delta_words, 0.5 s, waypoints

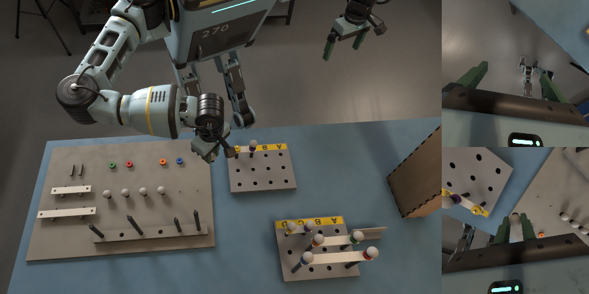R -26 796 462, 0 100 0, -64 0 -77, 23. L 396 694 802, 0 100 0, -90 0 -44, 110. Base. Camera 923, 0 85 53, 100 0 0

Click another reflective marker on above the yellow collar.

R right 81 up 13 away 50 tipaway 0 close 22 L right 0 B500500500
